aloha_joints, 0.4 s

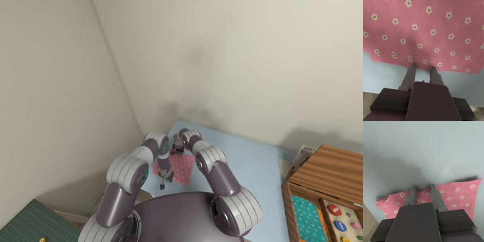R joints -15 82 19 45 0 34 44, 527 -60 13, 0 0 -100, -48 -88 0, 36. L joints -28 59 41 84 -1 -4 0, 331 46 13, 1 -1 -100, -48 -88 0, 37. Torso joints 863. Base. Camera 18 -11 939, 68 -9 -72, -14 -99 0
[-0.484, 1.024, 0.711, 1.471, -0.009, -0.076, -0.008, 0.40, -0.269, 1.434, 0.331, 0.791, -0.003, 0.587, 0.768, 0.39, 0.863, 0.000, 0.000, 0.000]

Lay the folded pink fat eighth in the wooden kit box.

[-0.482, 1.038, 0.704, 1.462, -0.042, -0.070, 0.022, 0.19, -0.272, 1.455, 0.322, 0.775, -0.016, 0.598, 0.787, 0.23, 0.861, 0.000, 0.000, 0.000]
